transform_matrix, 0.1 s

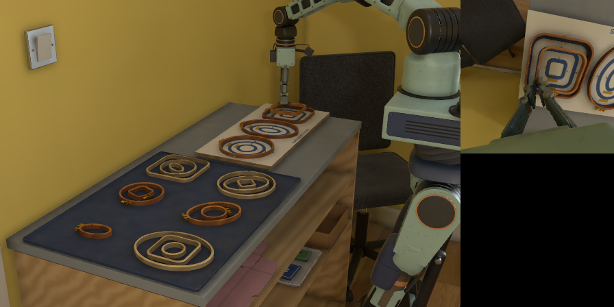R 565 -413 60, 0 0 -100, -42 91 0, 8. Base. Camera -182 1519 693, 41 -83 -38, -90 -44 0
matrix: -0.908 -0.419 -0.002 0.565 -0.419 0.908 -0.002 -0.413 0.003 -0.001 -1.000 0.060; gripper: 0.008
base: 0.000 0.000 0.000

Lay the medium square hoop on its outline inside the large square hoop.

matrix: -0.900 -0.435 0.006 0.565 -0.435 0.900 -0.002 -0.414 -0.005 -0.004 -1.000 0.051; gripper: 0.000
